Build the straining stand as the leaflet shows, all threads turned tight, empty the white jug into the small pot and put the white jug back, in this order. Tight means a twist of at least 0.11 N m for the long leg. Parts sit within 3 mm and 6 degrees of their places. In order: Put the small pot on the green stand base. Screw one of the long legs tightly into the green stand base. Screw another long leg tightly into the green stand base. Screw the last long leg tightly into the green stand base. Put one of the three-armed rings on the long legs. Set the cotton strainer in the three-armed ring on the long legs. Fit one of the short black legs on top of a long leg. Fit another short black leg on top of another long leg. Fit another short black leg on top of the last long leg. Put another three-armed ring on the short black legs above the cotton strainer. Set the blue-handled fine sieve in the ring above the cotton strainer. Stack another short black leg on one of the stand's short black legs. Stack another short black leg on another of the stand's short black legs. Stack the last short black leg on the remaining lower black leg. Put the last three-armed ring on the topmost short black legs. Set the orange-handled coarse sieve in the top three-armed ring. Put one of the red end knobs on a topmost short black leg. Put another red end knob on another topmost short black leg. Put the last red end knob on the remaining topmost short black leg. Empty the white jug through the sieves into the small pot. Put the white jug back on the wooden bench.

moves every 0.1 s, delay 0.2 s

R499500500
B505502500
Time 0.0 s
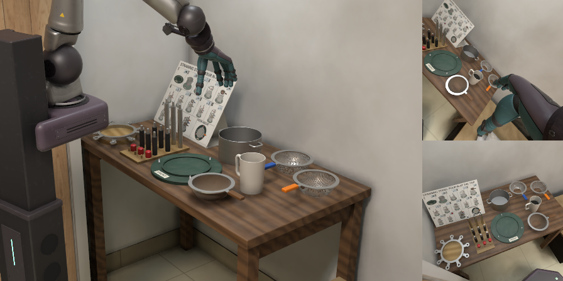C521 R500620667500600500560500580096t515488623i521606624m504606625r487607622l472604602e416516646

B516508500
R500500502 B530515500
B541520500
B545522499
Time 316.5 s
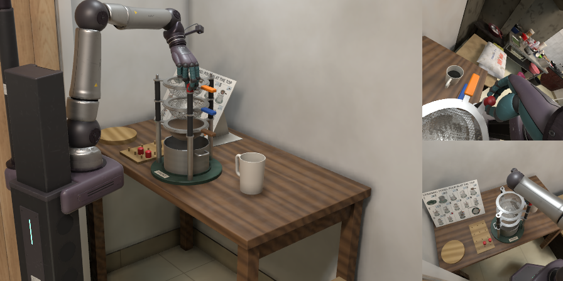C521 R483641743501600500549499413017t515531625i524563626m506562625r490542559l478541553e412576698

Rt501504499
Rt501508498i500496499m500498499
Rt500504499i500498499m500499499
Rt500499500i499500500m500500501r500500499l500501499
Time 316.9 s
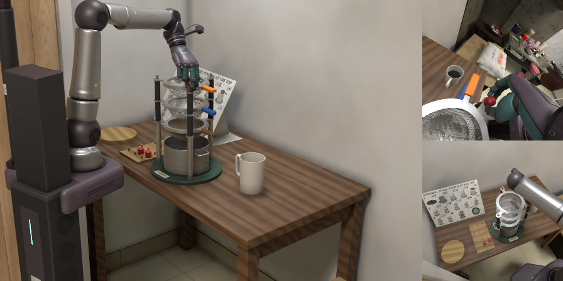C521 R483641743501600500549499413017t515530624i524563625m506562625r491541562l479540556e412576698

Rt500497500i500502500m500502500
Rt500495500i500504500m500505500
Rt500494500i500506500m500507500r500500501l500500501
Rt500496500i500504500m500505500r500500502l501499503
hold
Rr500500502l500499503
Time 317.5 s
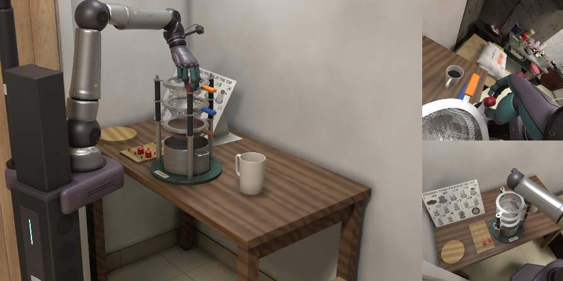C521 R483642743501600500549499413029t515525624i523569625m506568626r491541561l478540556e412576698

Rr499500502
hold
Rt500501500r500500502
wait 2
R499495499
R497490500
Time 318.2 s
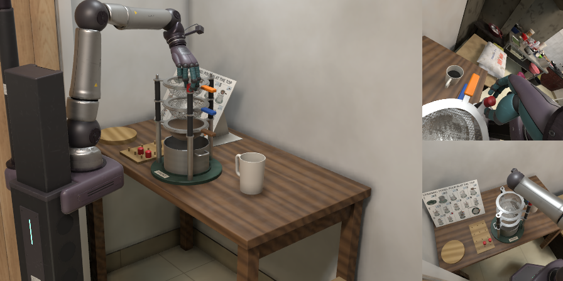C521 R483641743501600500549499413030t515524624i523569625m506569625r490541566l478539559e412576698

R488484503
R477482507
R461489513
R448500518
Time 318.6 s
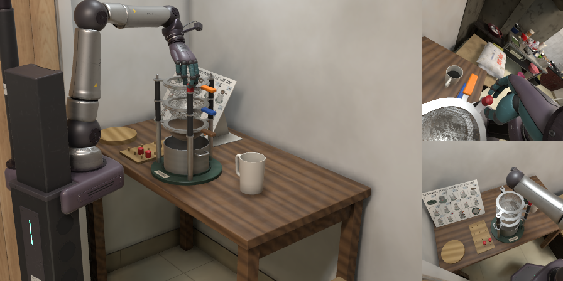C521 R481638744501600500548499413030t515525624i523570625m506569625r490541566l478539559e411576698

R439514524i500498500
R437525527500501500500
R439533529500503500500
R442540531500505501500
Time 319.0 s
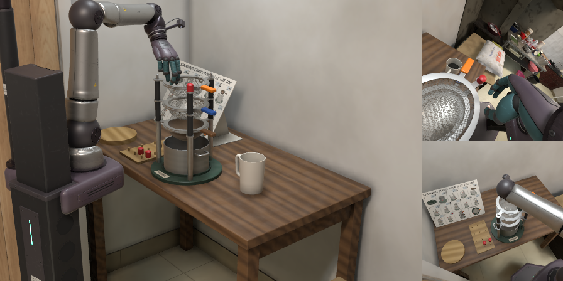C521 R464639751502600500549499413030t515525624i524569625m506569625r490541566l478539559e408575696

R446544532500507501500
R451548534499509501500e508511541
R458552536500510501500
R465555538500510501500
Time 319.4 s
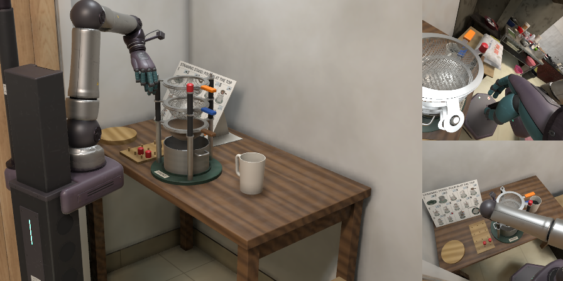C521 R445652762502600499543499410030t515525624i524569625m506569625r490541566l478539559e408577703

R474559539501510501500
R482561540501510501500
R494563539501510501500
R503565538501510501500
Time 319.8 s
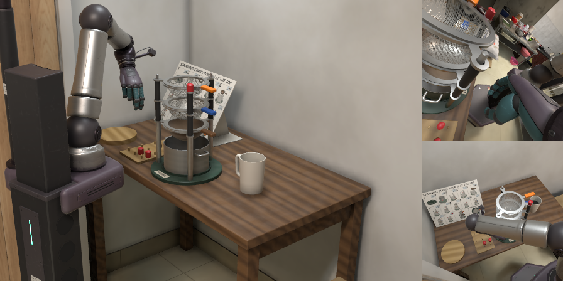C521 R433671776501600499532498405030t515525624i524569625m506569625r490541566l478539559e411583720

R513566534501508501500e516543551
R519566530501506500500e517545546
R521564524e517544539
R520560518502502500500
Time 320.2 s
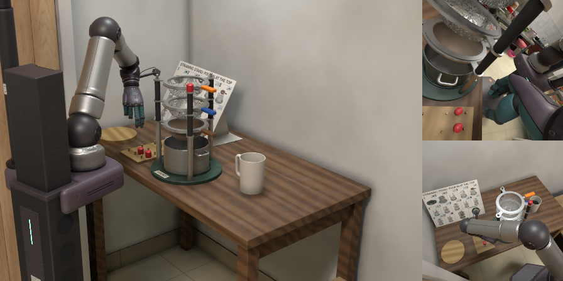C521 R434694789500600498522498402030t515525624i524569625m506569625r490541566l478539559e415596739

R515547511
R511533505
R506518502
hold
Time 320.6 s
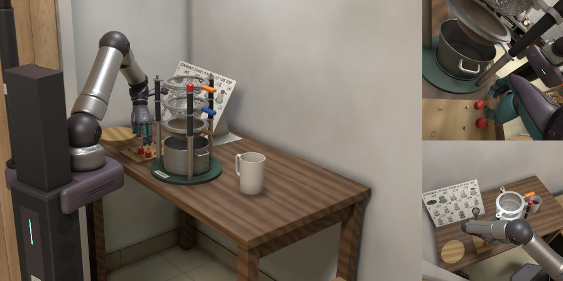C521 R440713795500600499519499402030t515525624i524569625m506569625r490541566l478539559e420609751

hold
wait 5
R500502498
R500507498500499501500
R500514498
